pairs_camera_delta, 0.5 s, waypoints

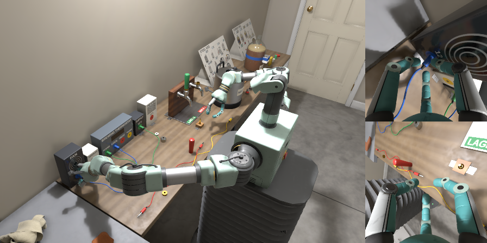R 163 -48 1697, -49 87 7, 51 22 84, 36, tips 0 -26 147, 23 13 147, -23 13 147. L -475 261 1370, -59 33 74, -56 -82 -8, 26, tips 0 20 146, 19 -11 146, -19 -11 147. Base. Camera 1105, 5 -80 -59

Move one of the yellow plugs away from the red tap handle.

R: position x=+0 y=+0 z=+0 grip=-1 thumb thumb_x=+0 thumb_y=+0 thumb_z=+0 index index_x=+0 index_y=+0 index_z=+1 middle middle_x=+0 middle_y=+0 middle_z=+1 | L: position x=+148 y=-56 z=-19 rotation rx=+0.7 ry=-14.3 rz=-11.2 grip=-2 thumb thumb_x=+0 thumb_y=+0 thumb_z=+0 index index_x=-1 index_y=+0 index_z=+0 middle middle_x=+1 middle_y=+2 middle_z=+0 | base forward=+0 left=+0 turn_left=+0.0
